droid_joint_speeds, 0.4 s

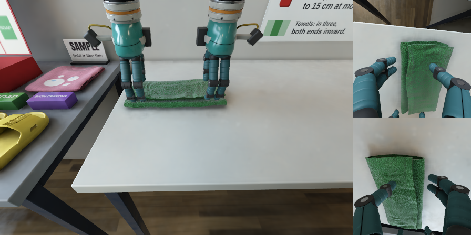R joints 78 36 -66 82 71 -85 -123, 532 -86 876, 13 1 -99, -99 -5 -13, 66, tips 0 -42 145, 12 41 147, -12 40 147. L joints 85 40 -80 85 -101 77 66, 526 95 876, 14 1 -99, 99 4 14, 69, tips 0 45 145, 12 -41 147, -12 -41 147. Torso joints 485. Base. Head 0 40. Camera 193 0 1051, 76 0 -64, 0 -100 0

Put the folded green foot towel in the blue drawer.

[-0.08, -0.04, -0.04, -0.06, -0.07, 0.09, -0.02, 0.47, 0.000, -0.002, 0.000, 0.000, 0.003, -0.003, 0.000, 0.002, 0.000, -0.09, -0.05, -0.05, -0.04, -0.10, -0.10, 0.01, 0.48, 0.000, 0.003, 0.000, 0.000, -0.006, 0.000, 0.000, -0.008, 0.000, 0.000, 0.000, 0.000, 0.000, 0.00, 0.00]
